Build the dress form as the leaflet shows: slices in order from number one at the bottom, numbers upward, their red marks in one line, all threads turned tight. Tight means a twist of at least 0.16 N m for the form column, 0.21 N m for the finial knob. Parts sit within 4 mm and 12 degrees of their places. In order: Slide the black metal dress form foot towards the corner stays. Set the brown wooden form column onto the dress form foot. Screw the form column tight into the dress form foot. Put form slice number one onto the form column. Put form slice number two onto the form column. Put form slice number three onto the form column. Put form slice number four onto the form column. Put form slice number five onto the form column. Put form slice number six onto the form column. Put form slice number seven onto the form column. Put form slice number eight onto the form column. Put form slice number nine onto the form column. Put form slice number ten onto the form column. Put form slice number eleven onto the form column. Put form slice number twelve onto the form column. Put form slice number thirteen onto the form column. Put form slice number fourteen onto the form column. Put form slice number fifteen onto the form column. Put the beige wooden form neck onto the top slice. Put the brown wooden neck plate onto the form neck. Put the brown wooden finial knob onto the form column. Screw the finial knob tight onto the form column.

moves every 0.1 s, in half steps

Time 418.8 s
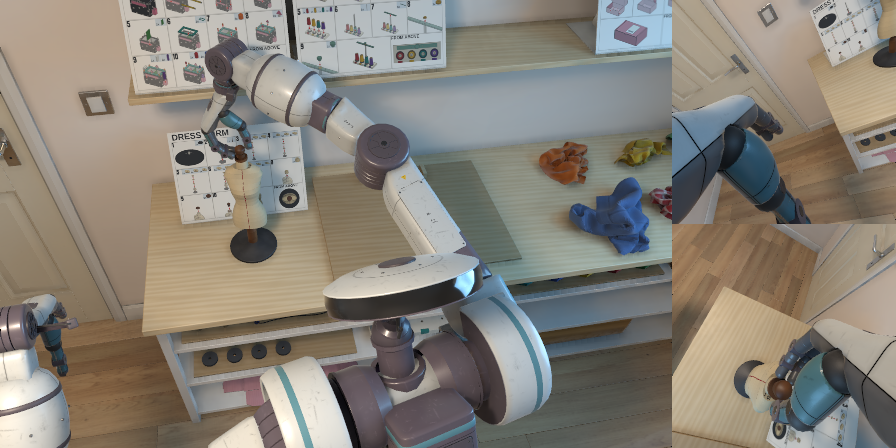C547 R437739542546589500411546500031t522532653i533583654m509583655e528701488 L355763409500600500538500407119t522514652i530370654m506370654e384791311

R499500502500504500500t500504500i500496500m500495500
R500500500500504500500t500503500i500496500m500495500
R502500501500504500500t500503500i500496500m500495500
R500500500500504500500t500503500i500496500m500494500
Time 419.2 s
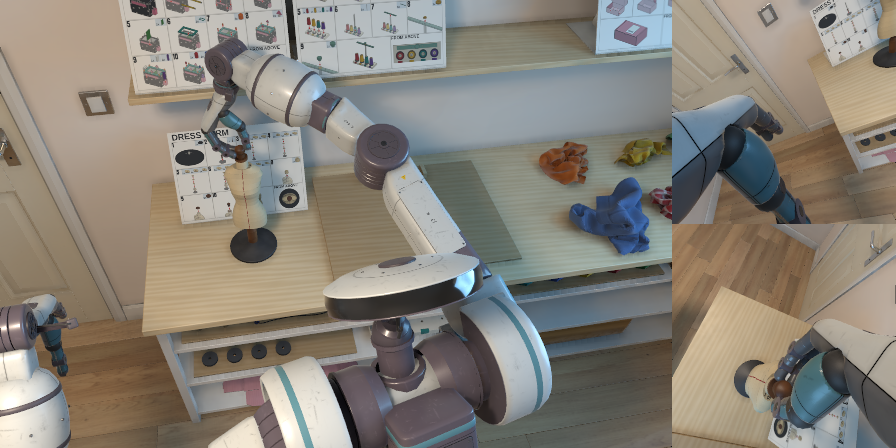C547 R437739542546589499411546502023t522536653i533579654m509578655e528701488 L355763409500600500538500407119t522514652i530370654m506370654e384791311

R500500500500506500500t500499500i500496500m500500499
R500500500500508500500t500502500i500499500m500497499
R502500501500510500500t500508498i500498499m499496498
R501500503500520500500t501513497i499497499m499493498
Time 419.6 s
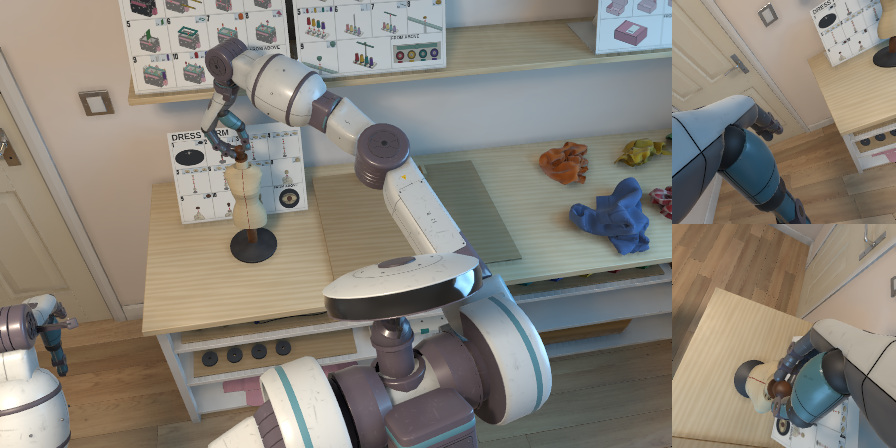C547 R437739542546589496411546507021t521536653i534577655m509578655e528701488 L355763409500600500538500407119t522514652i530370654m506370654e384791311

R501500504500536500500t501509498m500494498
R503500505500556500500t501509498i499496499m500493498
R504500506500574500500t501510498e529482508
R506500506500590500500t501511497i500495498m500492497
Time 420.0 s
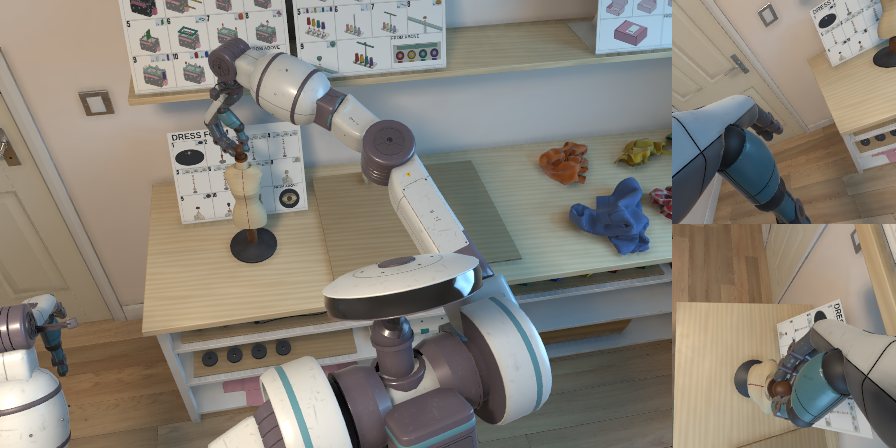C547 R437739543541589479421546540020t521537653i533577654m509577655e531699489 L355763409500600500538500407119t522514652i530370654m506370654e384791311

R508500507502600501500t501513497
R511500506502604501500i499494498m500491496e538472506
R512500502502604501500e533468503
R511500499500604500500e524470498
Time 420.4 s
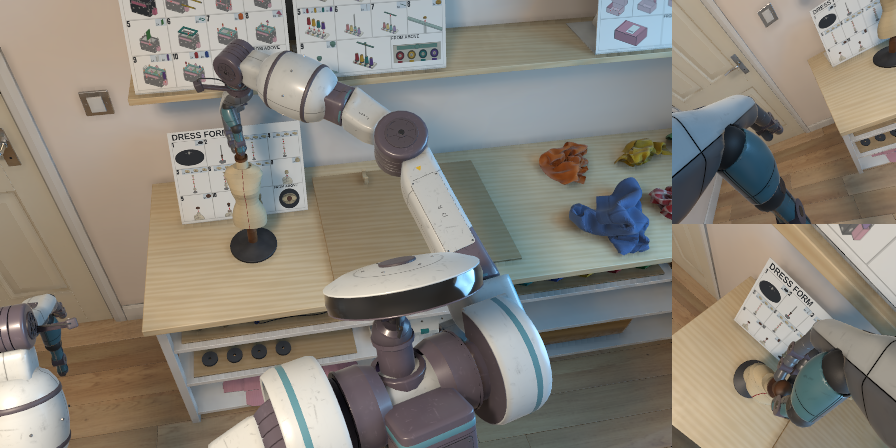C547 R438739543516589457468546583020t522538653i534577654m509577655e538694490 L355763409500600500538500407119t522514652i530370654m506370654e384791311

R511500499500604500500e521474494
R509500497502604501500e515474494
R511500493502606501500e509474492
R509500492500606500500e499480489
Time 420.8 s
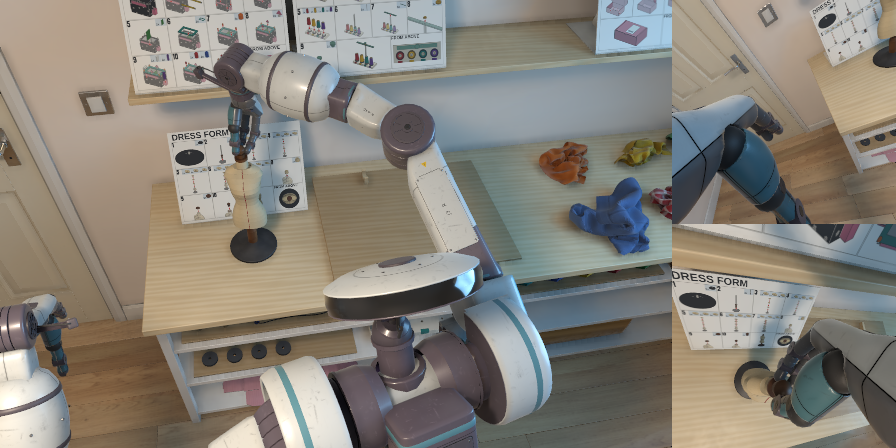C547 R438739543481589458534546582020t522538653i534577654m509577655e541688489 L355763409500600500538500407119t522514652i530370654m506370654e384791311

R507498492498604499500e492484487
R506498489500604500500e485486489
R504498489501604498500e479490487
R502498488499604497500e472494482
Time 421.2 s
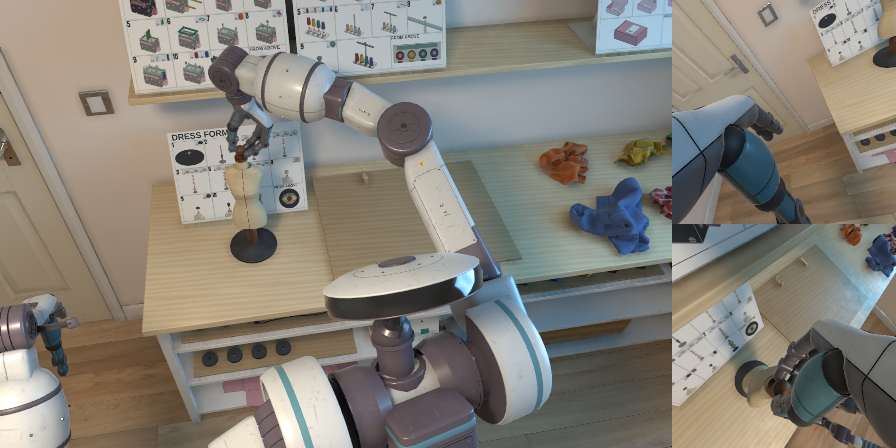C547 R439739542457589483581546535020t522538653i534577654m509577655e540685487 L355763409500600500538500407119t522514652i530370654m506370654e384791311

R500500487498598499500
R501500492500562500500
R499498496501522498500
hold
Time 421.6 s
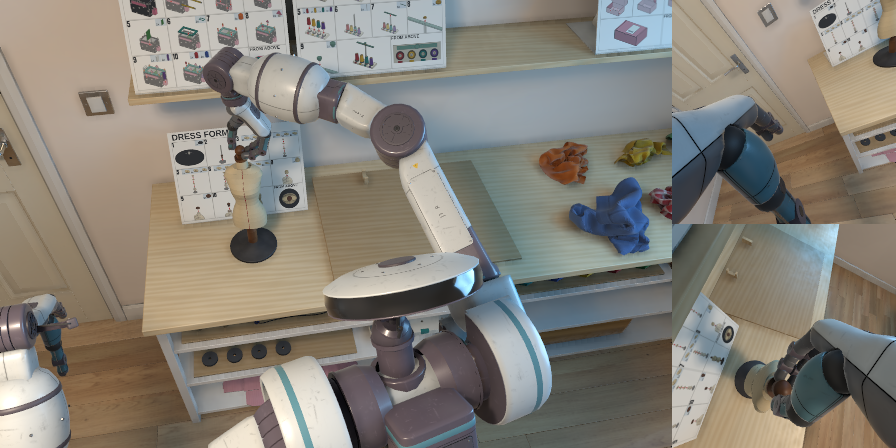C547 R439739542454589504589546494019t522538653i534578654m509577655e536685485 L355763409500600500538500407119t522514652i530370654m506370654e384791311

hold
R499498502t500510497i499495499m499494498
R501498504500494500500t500503499i500498499m500498499
R501500504500486500500t500499500i500501500m500501500
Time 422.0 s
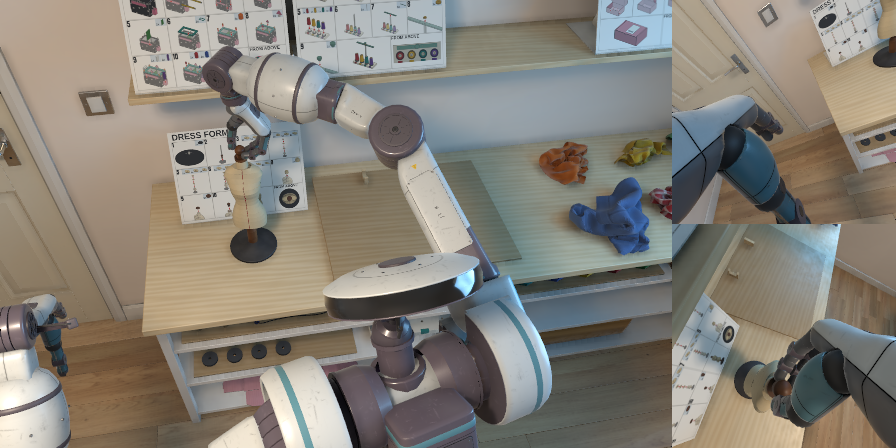C547 R438739542454589503589546495020t522537653i534578655m509577655e536685485 L355763409500600500538500407119t522514652i530370654m506370654e384791311

R501500504500476500500
R500500506500454500500t500499500m500501500
R499500508500430500500t500499500i500501500m500501500e515498507
R497500509500410500500t500497500i500503500m500503500e516500508
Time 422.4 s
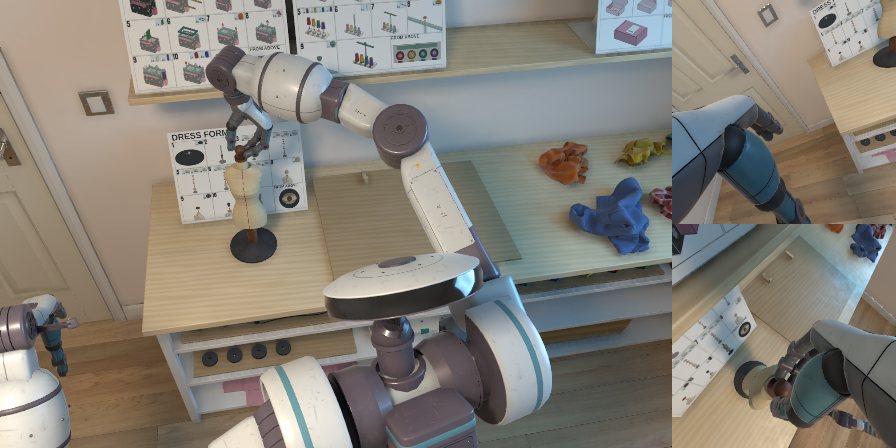C547 R439739543457589484583546531024t522535653i534580655m509579655e538686486 L355763409500600500538500407119t522514652i530370654m506370654e384791311

R493500508500396500500t500493500i500506500m500509499e518506510
R492502506500390500500t499494500m500509499e515514513
R492500506499390502500t499497500m500504500e513514513
R490502505499392502500e507518511
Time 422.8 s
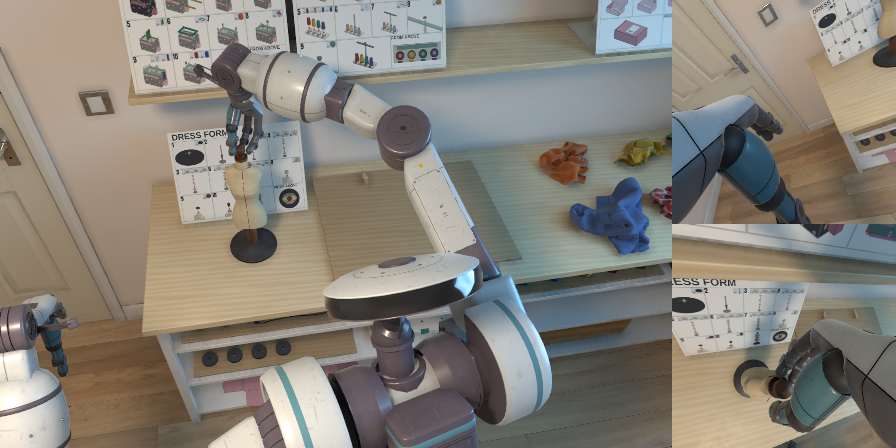C547 R438739543482589457537546581036t522530653i534585655m509587654e539688489 L355763409500600500538500407119t522514652i530370654m506370654e384792311

R489498502501392503500e500520513
R487502500501390503500m500499500e497524509
R488502498499390502500e490526505
R489500494500390500500e482526502
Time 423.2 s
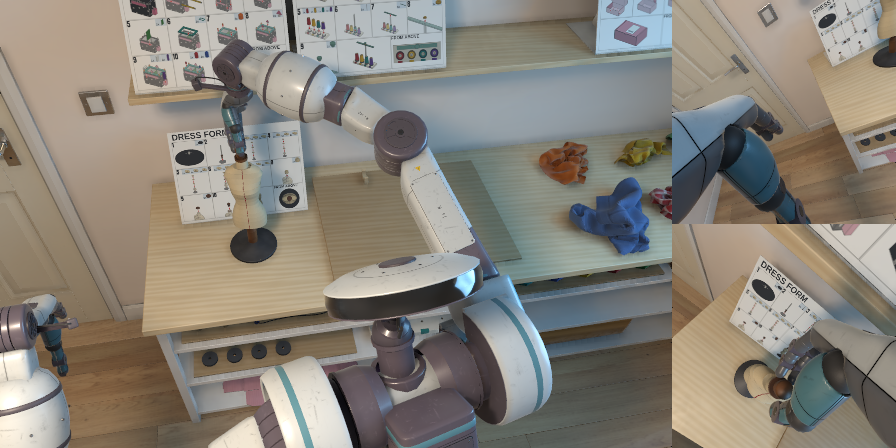C547 R437739543517589457467546582036t521530653i534585655m509586655e538693490 L355763409500600500538500407119t522514652i530370654m506370654e384791311

R490502492500390500500e478530501
R494500492500390500500e477526499
R496502492498392499500e471524492
R497500491498392499500
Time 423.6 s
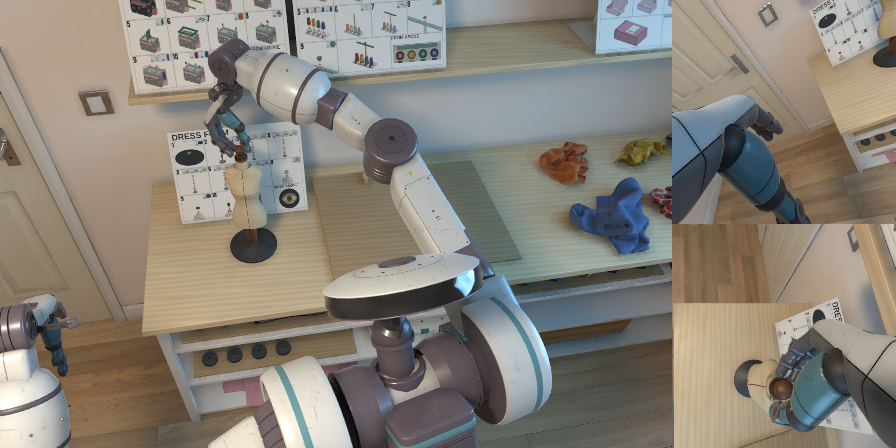C547 R437739542543589483418546534036t521530653i534585655m509586655e532698489 L355763409500600500538500407119t522514652i530370654m506370654e384791311

R497502491498398499500
R498500493498434499500
hold
R502500501500496500500
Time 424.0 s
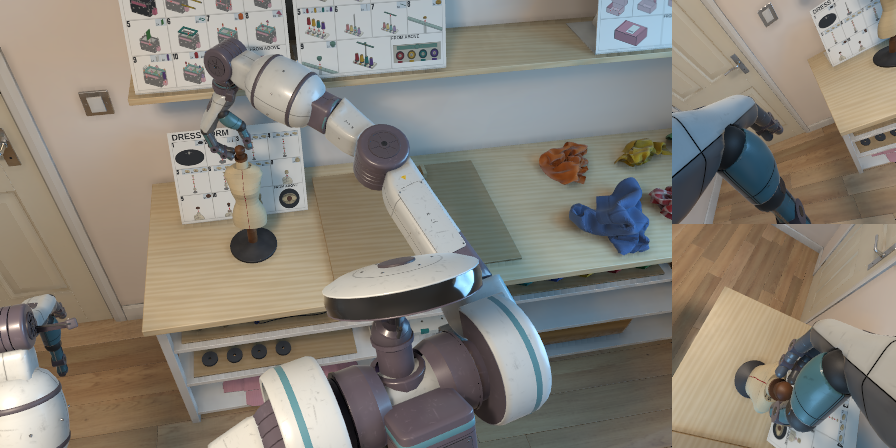C547 R437739542546589500411546500036t521530653i534585655m509586655e528702488 L355763409500600500538500407119t522514652i530370654m506370654e384791311

R502502501500500500500
hold
hold
hold
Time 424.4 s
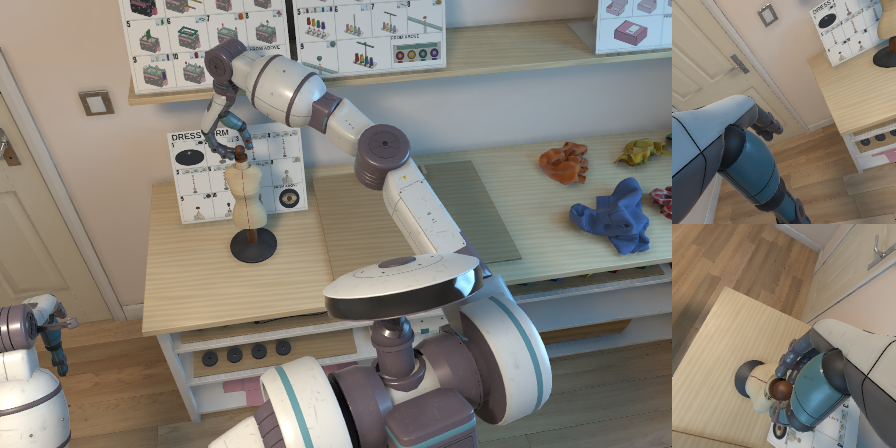C547 R437739542546589500411546500036t521530653i534585655m509586655e528702488 L355763409500600500538500407119t522514652i530370654m506370654e384791311

R499500502t500504500i500497500m500496500
R499500504500502500500t500505500i500495500m500495500
Rt500505500i500495500m500495500
R499500502500504500500t500504500i500495500m500494500
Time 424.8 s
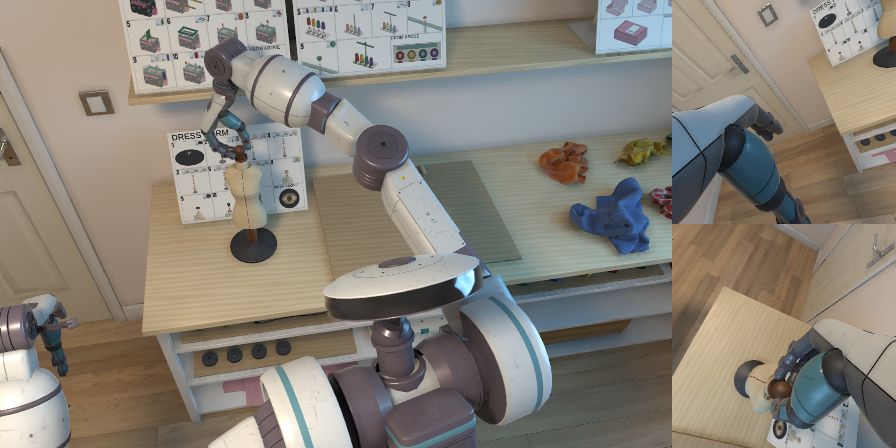C547 R437739542546589500411546500027t522534653i534581655m509581655e527702488 L355763409500600500538500407119t522514652i530370654m506370654e384791311

R500500500500504500500t500504500i500495500m500495500
R500500500500504500500t500499500i500495500m500494500
R500500500500504500500i500495500m500499500
R500500500500504500500t500504499i499499500m500498499
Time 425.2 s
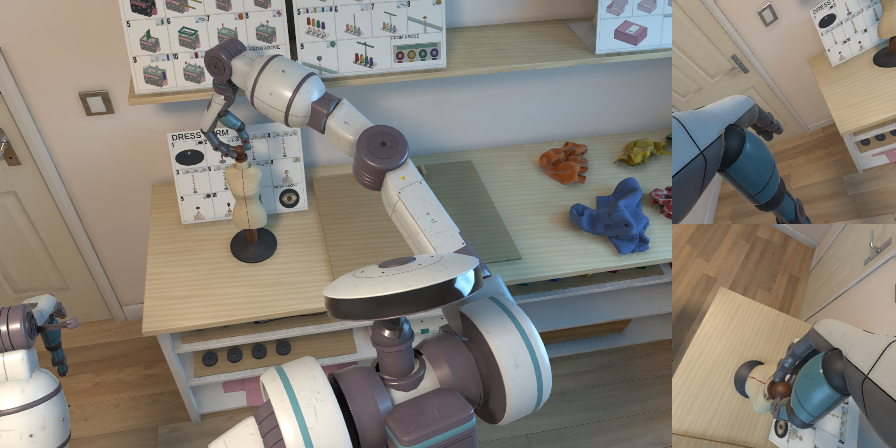C547 R437739542546589498411546503022t521534653i534576655m509577655e527702488 L355763409500600500538500407119t522514652i530370654m506370654e384791311

R502500501500508500500t501511498i499498499m500496498
R501498503500512500500t501513497i499497498m499495497
R501500503500522500500m499494498e508492501
R501500503500534500500t501510498
